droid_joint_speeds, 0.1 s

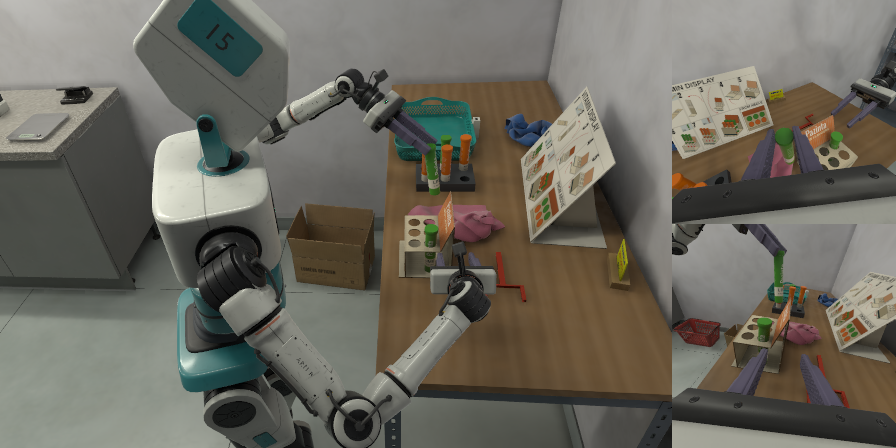R joints 31 38 -28 97 -87 59 -50, 537 -79 123, 30 85 -42, 95 -33 2, 60. L joints 48 54 -26 111 -99 64 -3, 568 185 276, 61 -61 -51, -69 -72 2, 32. Torso joints 387. Base. Camera 120 -895 966, 14 77 -63, 97 -24 -8

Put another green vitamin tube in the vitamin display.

[0.00, 0.00, 0.00, 0.01, -0.01, 0.00, 0.01, 0.53, -0.13, -0.29, -0.15, 0.07, 0.28, -0.10, -0.59, 0.83, 0.000, 0.000, 0.000, 0.00]
